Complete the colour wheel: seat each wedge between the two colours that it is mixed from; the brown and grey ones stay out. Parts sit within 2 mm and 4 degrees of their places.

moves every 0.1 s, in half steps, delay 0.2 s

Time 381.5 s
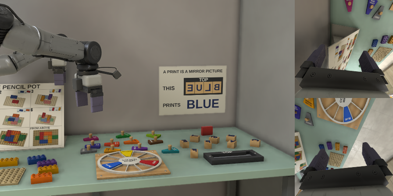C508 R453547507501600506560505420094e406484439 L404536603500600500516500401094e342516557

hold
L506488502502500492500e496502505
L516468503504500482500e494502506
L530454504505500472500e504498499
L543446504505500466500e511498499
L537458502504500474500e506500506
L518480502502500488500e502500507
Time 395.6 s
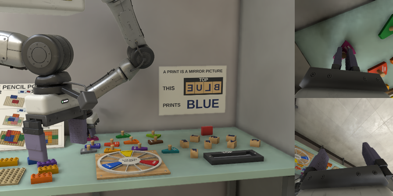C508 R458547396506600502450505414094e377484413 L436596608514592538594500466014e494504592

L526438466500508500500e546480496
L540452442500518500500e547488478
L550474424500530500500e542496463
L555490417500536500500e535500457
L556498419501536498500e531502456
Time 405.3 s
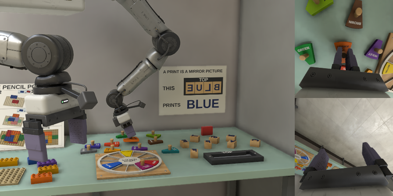C508 R458547396506600502450505414094e377483413 L484594593538592506517500401014e521490584

L524468420500484500500e533478477
L527486406500480500500e527488469
L529496406500480500500e519496466
L527500406500482500500e516500463
L527500404500480500500e513502460
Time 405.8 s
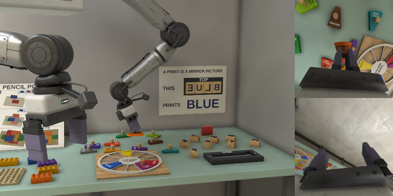C508 R458547396506600502450505414094e377484413 L490583574537592512530500404014e529483581

L529500404500480500500e511504459
L529502406500482500500e510506457
L526512414500486500500
L523524423498488499500
L512532449
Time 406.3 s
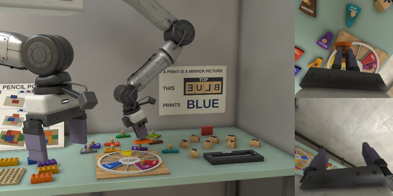C508 R458547397506600502450505414094e377484413 L497583548534592518546500411014e533484570

L506534477
L501524496
L500514500
L500506500
L500504500
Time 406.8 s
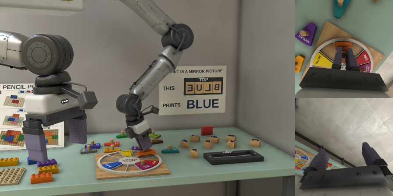C508 R458547396506600502450505414094e377484413 L500590539534592519549500413014e530489563

hold
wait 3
L499502502
L499506504
L499508502
L500510500
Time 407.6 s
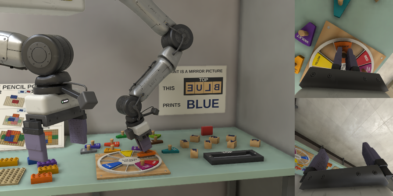C508 R458547396506600502450505414094e377484413 L500591539534592518549500413014e530489562

L500510500
L500508500
L500506500
L500504500
hold
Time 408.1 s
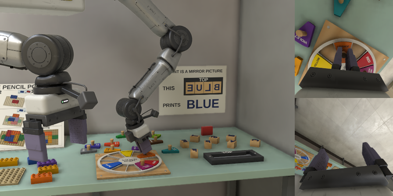C508 R458547396506600502450505414094e377484413 L500594539534592519549500413014e529491562

hold
L500500500502500501512
hold
hold
hold
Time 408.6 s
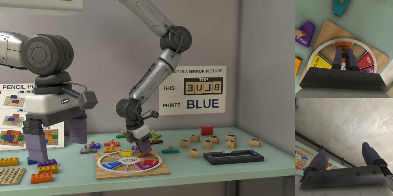C508 R458547396506600502450505414094e377484413 L500594539533592519549500413014e529491562

hold
hold
L500498500
L500486500
L497472503500498500500
L480462517500494500500
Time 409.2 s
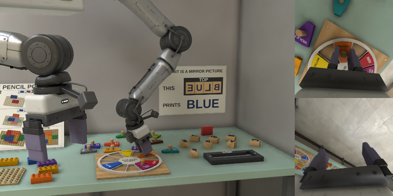C508 R458547396506600502450505414094e377484413 L499594539533592519549500413026e529491562

L456460530500490500514
L438472543500478500500e489504520
L429490548500468500500e479516518
L425498549500464500500e472524522
L425500549500464500500e468524525
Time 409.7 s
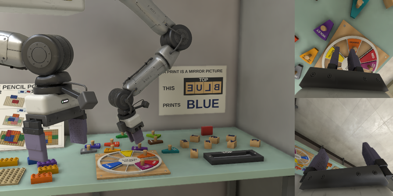C508 R458547396506600502450505414094e377484413 L489585546531592523560500420026e529489566

L427500550500464500500e468522525
L427502548499464502500
L427500550500464500500
L426500552500464500500
L425500549500464500500
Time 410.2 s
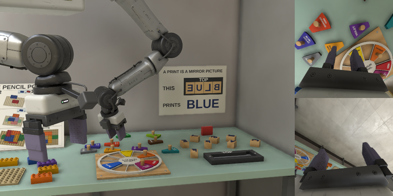C508 R458547396506600502450505414094e377484413 L471586558522593531581500442040e521495573

L427500548500466500500
L427502548499466502500e463516528
L430506546499468502500e465514524
L446512535500478500500
L463518524500490500500
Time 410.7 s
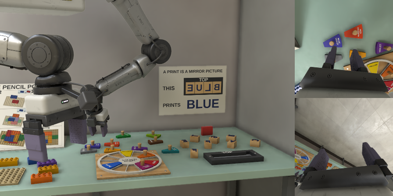C508 R458547396506600502450505414094e377484413 L449586573509593537597500475040e510500582

L484516510
L495510503
L500506500
L500504500
hold
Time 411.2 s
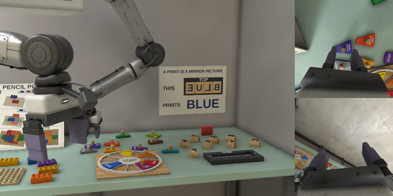C508 R458547396506600502450505414094e377484413 L442589578507593537598500482040e504503584

hold
hold
L501508504500500500486
L502518507
L499524508
L498526506
